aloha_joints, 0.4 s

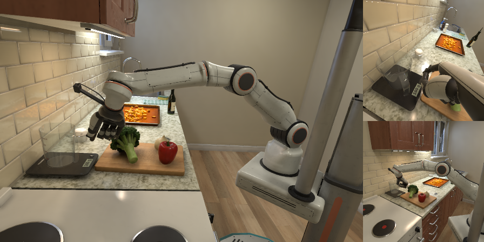R joints -56 48 53 -57 81 93, 596 604 110, 14 35 -93, 74 -66 -14, 0, tips 46 111 134, 41 156 173, 7 57 91, -14 53 84, -31 54 78. Torso joints 521. Camera -99 975 483, 58 -75 -32, -77 -63 9
[-0.985, 0.845, 0.921, -1.002, 1.410, 1.628, 0.00, 0.046, 0.111, 0.134, 0.041, 0.156, 0.173, 0.007, 0.057, 0.091, -0.014, 0.053, 0.084, -0.031, 0.054, 0.078, 0.521]

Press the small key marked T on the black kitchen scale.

[-0.993, 0.519, 1.320, -1.022, 1.094, 1.974, 0.00, 0.046, 0.111, 0.134, 0.041, 0.156, 0.173, 0.007, 0.057, 0.090, -0.014, 0.053, 0.084, -0.031, 0.054, 0.078, 0.521]
